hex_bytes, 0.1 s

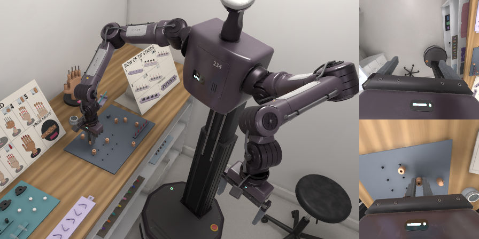R -240 1181 1097, 0 100 1, -88 0 47, 16. L 276 739 511, 0 100 0, -72 0 70, 110. Base. Camera 2064, 10 66 74, 99 -15 0

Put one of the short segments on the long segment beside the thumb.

7CC8C973C800800800FFF800800800800800800000800800800
